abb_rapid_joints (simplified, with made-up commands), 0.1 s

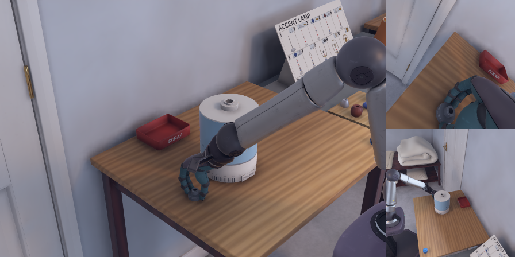R joints -47 26 -19 108 -35 18 62, 519 224 17, 0 0 -100, 100 0 0, 31, tips 15 23 124, 24 70 125, 6 68 125, -10 42 56, -22 42 51. Torso joints 488. Base. Camera -273 967 867, 63 -59 -52, -69 -72 -2
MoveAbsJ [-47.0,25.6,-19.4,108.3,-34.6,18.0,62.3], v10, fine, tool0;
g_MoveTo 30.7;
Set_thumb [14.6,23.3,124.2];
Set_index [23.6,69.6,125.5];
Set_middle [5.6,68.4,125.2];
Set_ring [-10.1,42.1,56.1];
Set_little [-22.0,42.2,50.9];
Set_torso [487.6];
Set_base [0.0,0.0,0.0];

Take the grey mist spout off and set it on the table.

MoveAbsJ [-47.2,25.7,-19.5,108.4,-34.7,17.9,62.5], v20, fine, tool0;
g_MoveTo 36.7;
Set_thumb [14.6,20.3,124.2];
Set_index [23.6,74.6,125.5];
Set_middle [5.6,73.4,125.2];
Set_ring [-10.5,41.6,56.7];
Set_little [-21.6,42.2,50.8];
Set_base [0.0,0.1,0.0];
